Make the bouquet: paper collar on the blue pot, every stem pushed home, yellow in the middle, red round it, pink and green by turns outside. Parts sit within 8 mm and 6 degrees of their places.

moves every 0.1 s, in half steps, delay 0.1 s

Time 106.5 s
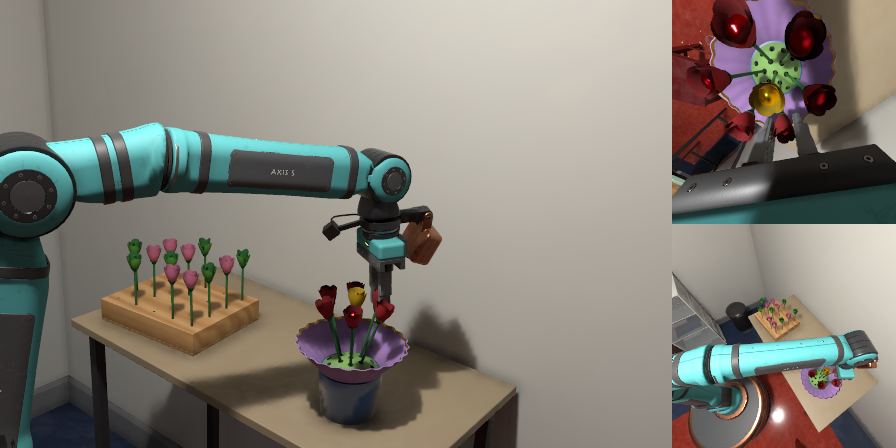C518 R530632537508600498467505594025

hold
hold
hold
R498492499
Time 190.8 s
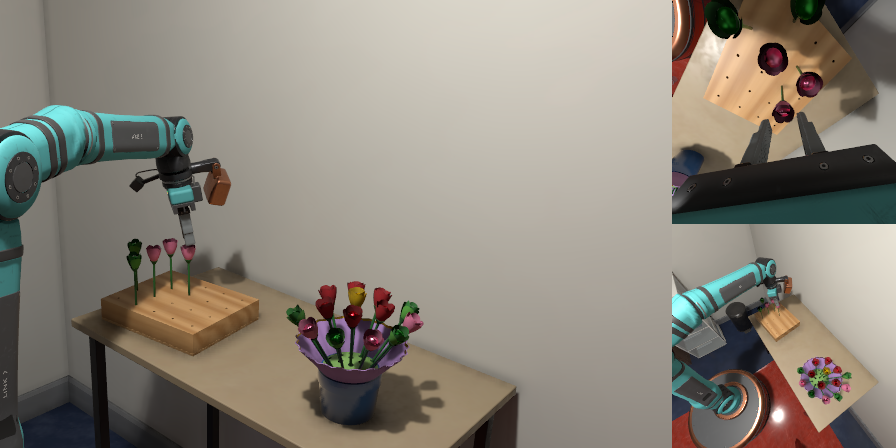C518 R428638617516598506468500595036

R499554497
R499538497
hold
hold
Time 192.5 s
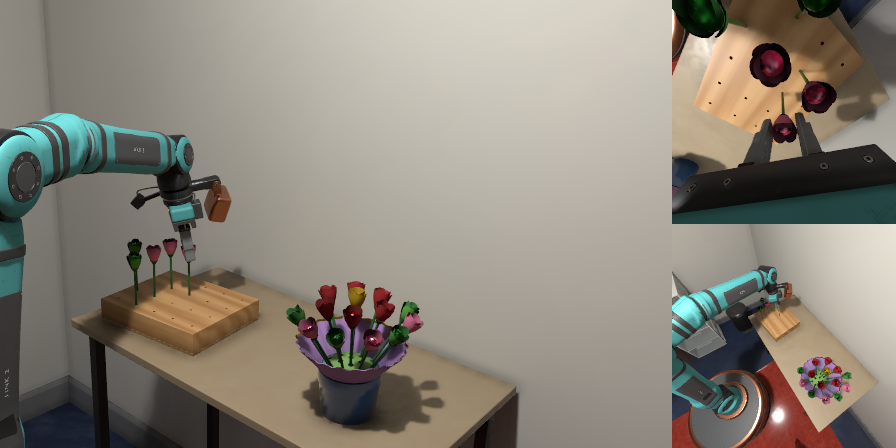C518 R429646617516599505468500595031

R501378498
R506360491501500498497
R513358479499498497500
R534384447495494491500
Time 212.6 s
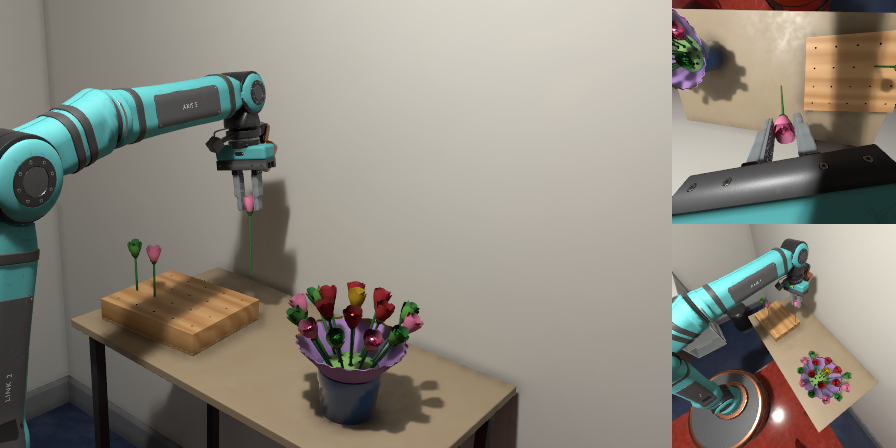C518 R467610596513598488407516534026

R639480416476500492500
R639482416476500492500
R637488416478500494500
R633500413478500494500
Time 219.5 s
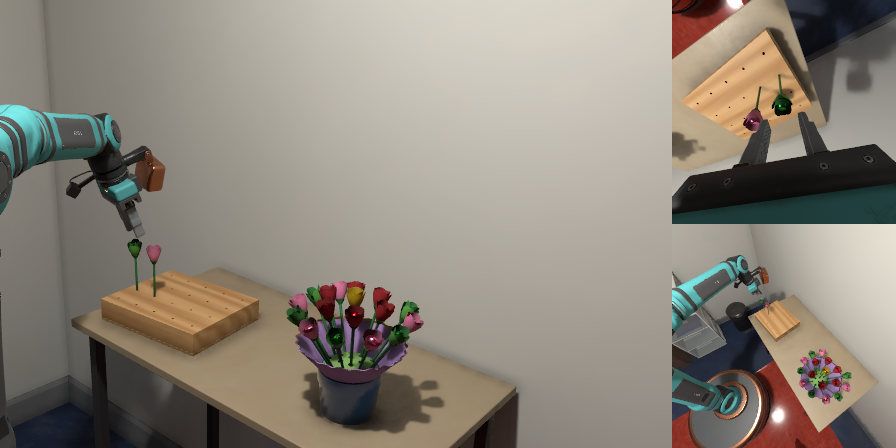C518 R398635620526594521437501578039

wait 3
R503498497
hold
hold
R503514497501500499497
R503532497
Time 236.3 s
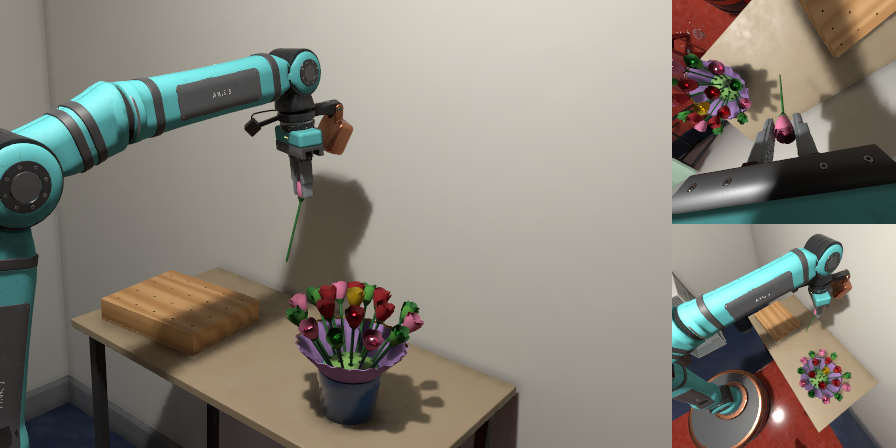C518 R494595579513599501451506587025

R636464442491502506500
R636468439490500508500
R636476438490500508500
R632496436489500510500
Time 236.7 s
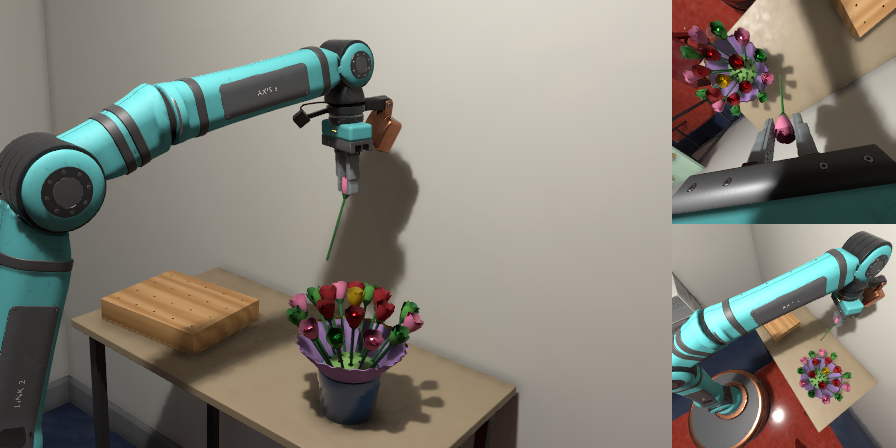C518 R515590570509600497451507587025

R625522436487500511500
R607558439485500514500
R586590446485500514500
R555618455485500514500
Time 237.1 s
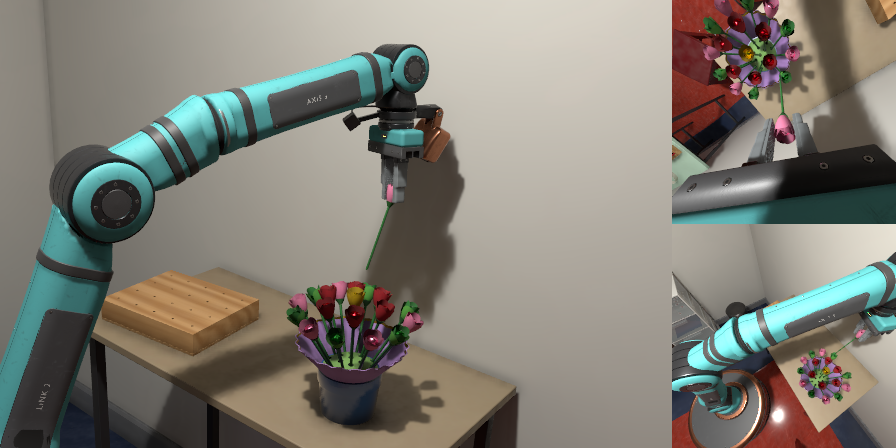C518 R535592561503600491450509586025

R528632465485500515500
R506628476487500511500
R496614482488500509500
R492582489
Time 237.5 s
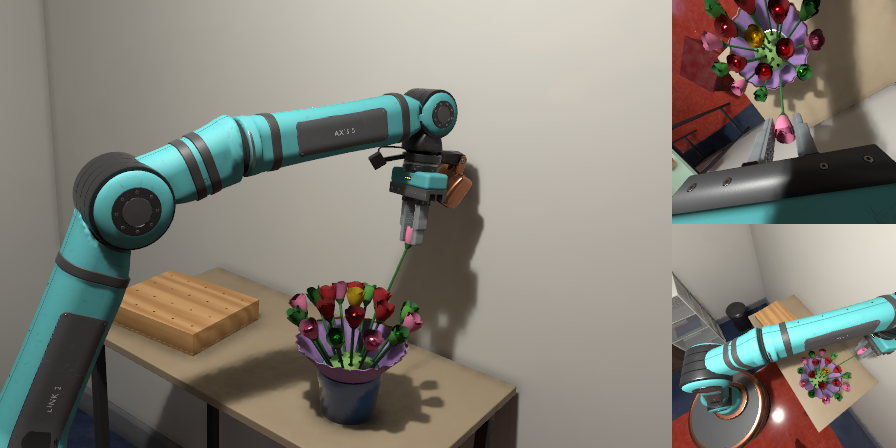C518 R542610555494598483450512586025

R492550494495500504500
R495522497
hold
hold
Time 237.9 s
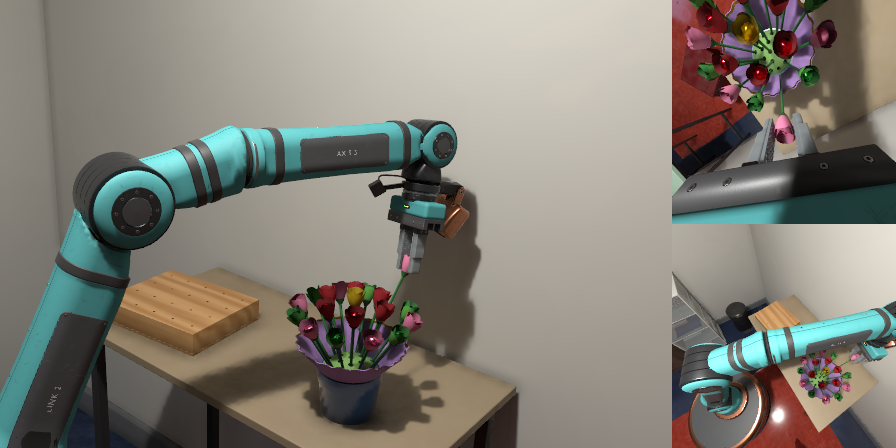C518 R542621554492598480449513585025

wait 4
R496496500
hold
R494496499
hold
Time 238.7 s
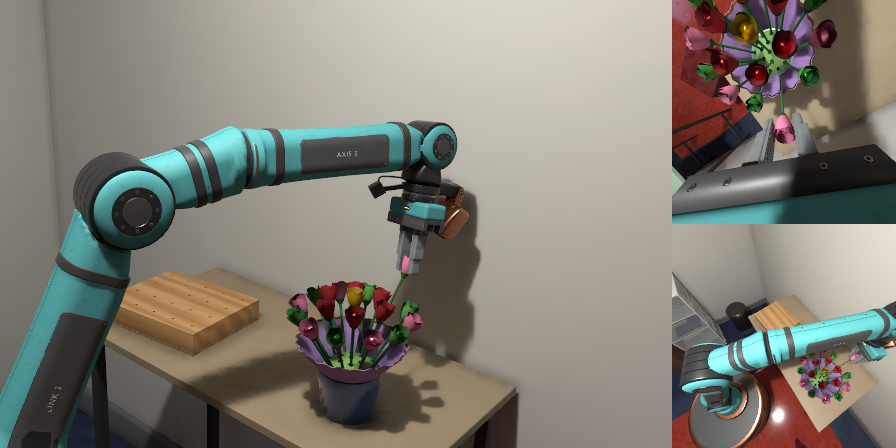C518 R542622554491597480449513585025

hold
hold
hold
R490508493501500498500
R481520488502500496500
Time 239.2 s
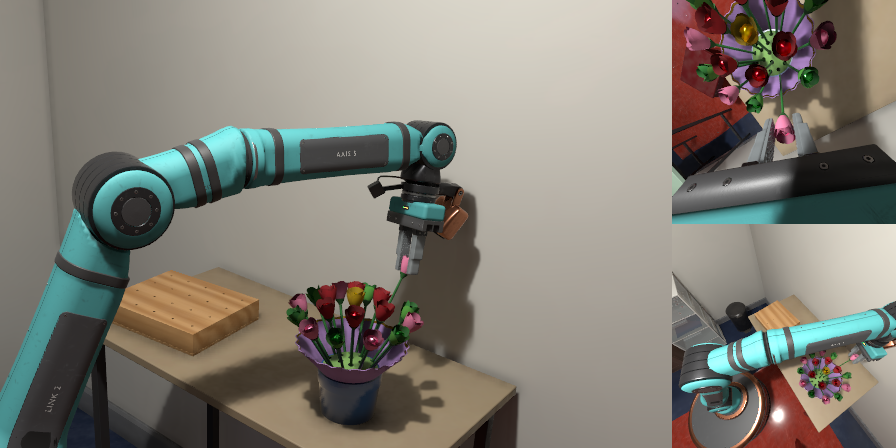C518 R541622554491598480449513585025

R475528482503498495500
R475528482
R479528484
R484526487501500498500
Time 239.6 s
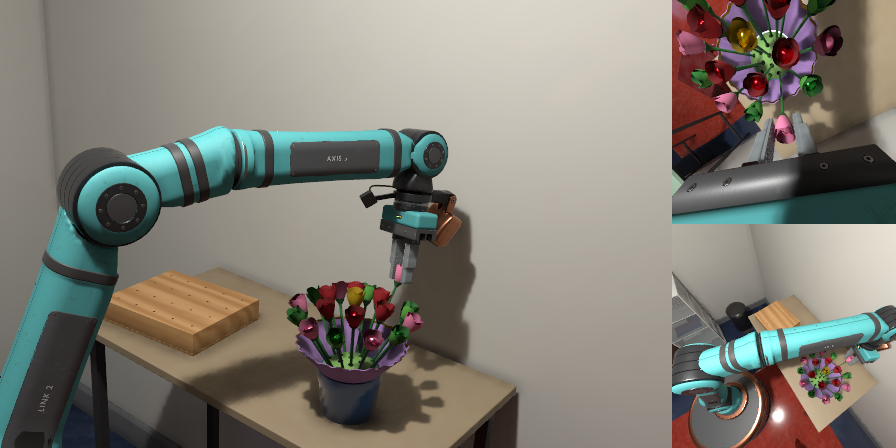C518 R538626551493598480449513585025

R488520489
R490514493
R494508494
hold
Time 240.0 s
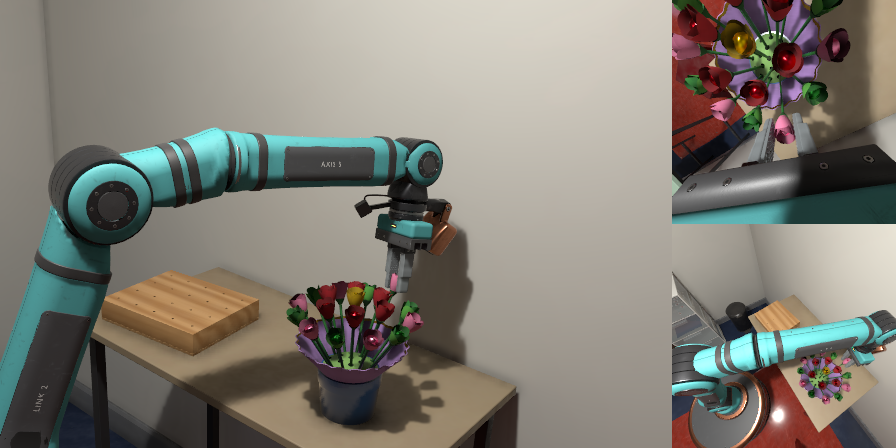C518 R537629550494598481449514585025

hold
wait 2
R493504496
R490512493
R486522488
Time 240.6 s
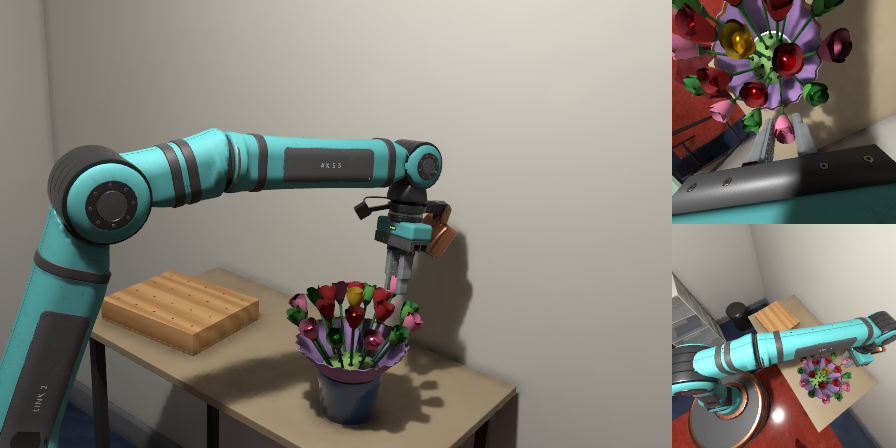C518 R537630550494598481449514585025

R485528485
R484526487
R487520491
hold
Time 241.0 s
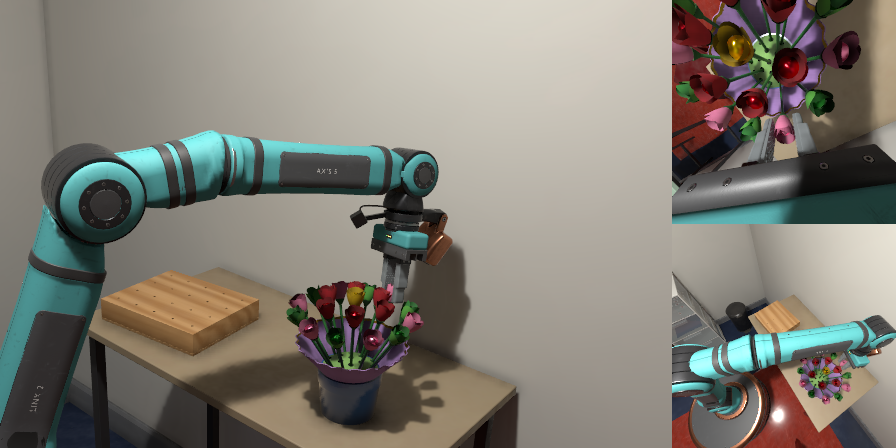C518 R535634548494598481449514585025

hold
hold
hold
R498498499500500500514
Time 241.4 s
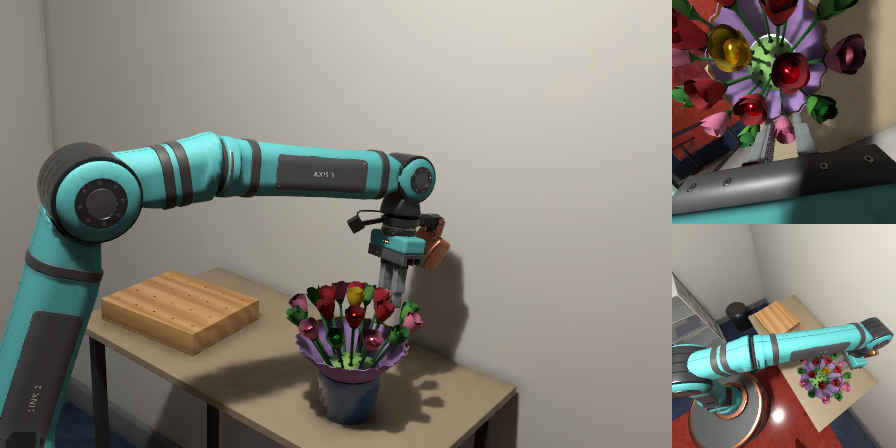C518 R534636547494598481449514585025

hold
hold
hold
R498494499
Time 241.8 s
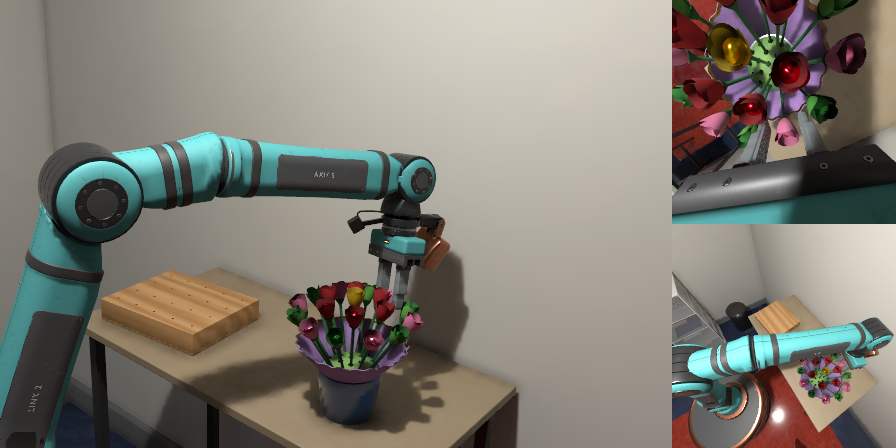C518 R534636548494598481449514585039

R506476506
R513454514
R515422519
R507396520
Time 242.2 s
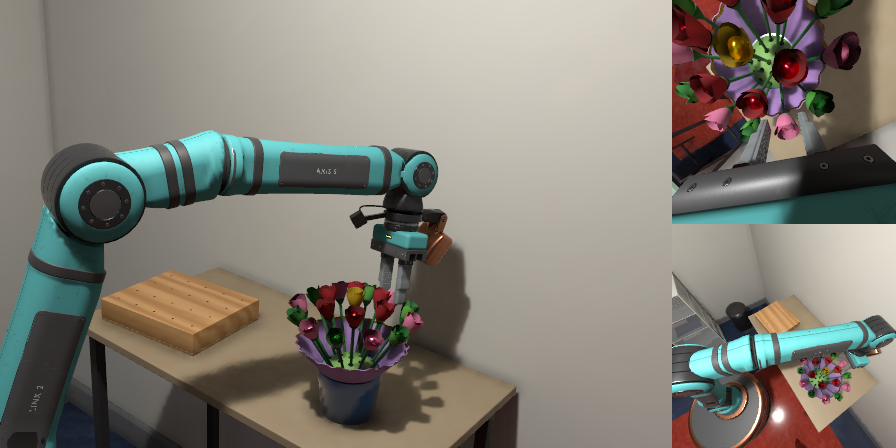C518 R535633549494598481449513585039

R481380506
R452374488
R431378472
R421380466
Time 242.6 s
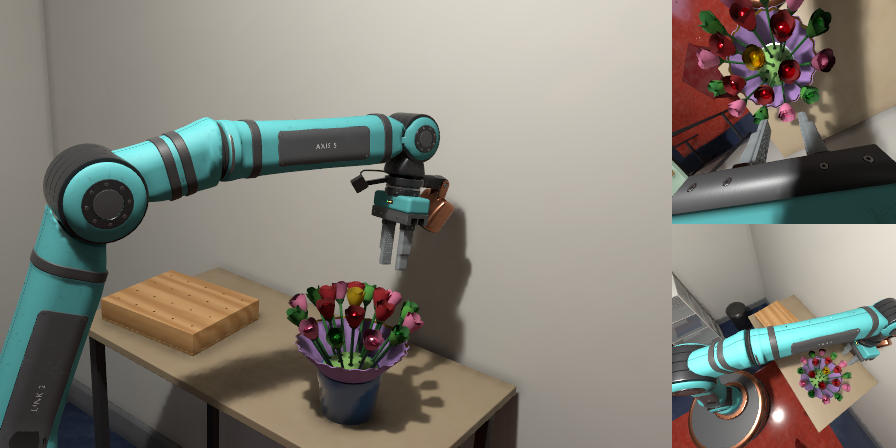C518 R533616550494598481449514585039

R427394467
R436408472
R452434479
R468458487
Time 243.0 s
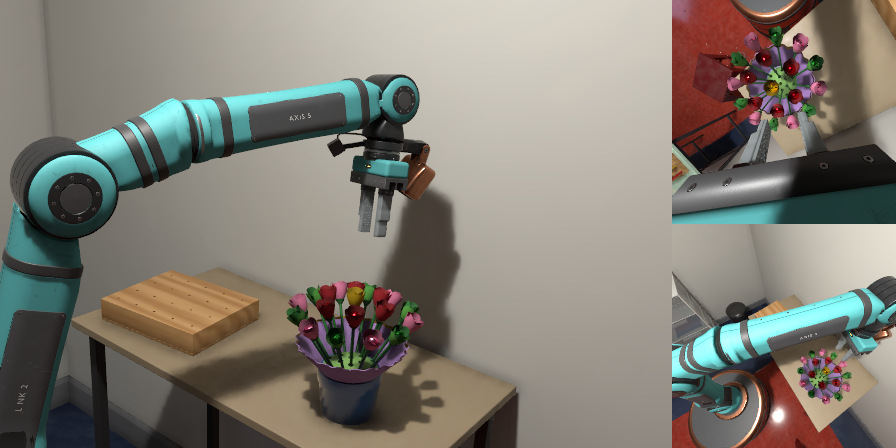C518 R523600545494598481449514585039

R483478493
hold
hold
hold
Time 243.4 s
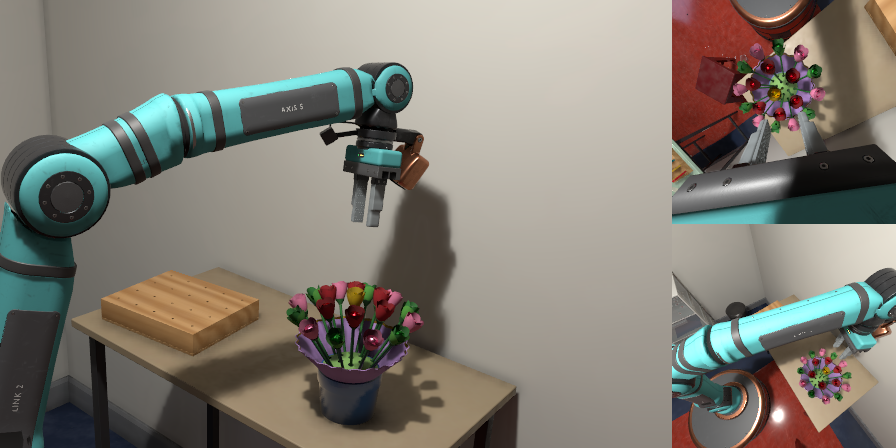C518 R520596544494598481449514585039

hold
hold
hold
hold
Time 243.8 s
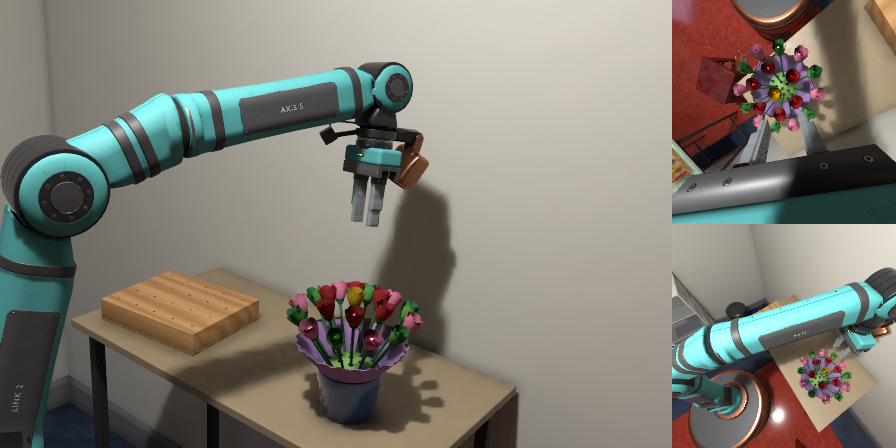C518 R520596544494598481449514585039

hold
hold
hold
hold
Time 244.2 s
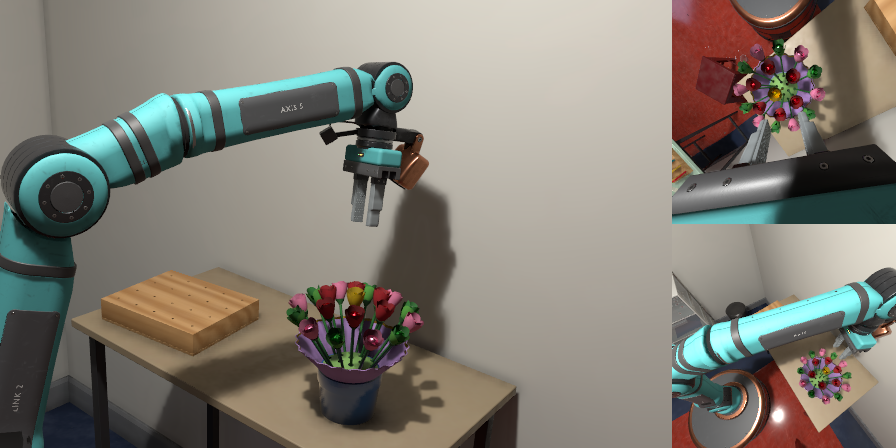C518 R520596544494598481449514585039

done
